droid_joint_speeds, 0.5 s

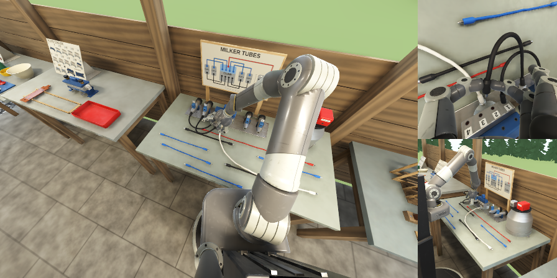R joints 19 43 28 107 -3 29 -62, 620 133 104, 13 36 -92, 59 72 36, 10, tips 0 -19 157, 30 94 176, 0 15 159, -30 95 176. Torso joints 826. Base. Head 2 56. Camera 11 159 863, 56 2 -83, 3 -100 0

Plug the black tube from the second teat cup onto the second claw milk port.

[0.23, 0.33, 0.18, -0.13, -0.14, -0.40, -0.48, 1.00, 0.000, 0.000, 0.000, 0.000, 0.000, 0.000, 0.000, 0.000, 0.000, 0.000, 0.000, 0.000, 0.000, 0.000, 0.000, 0.000, 0.00, 0.00]
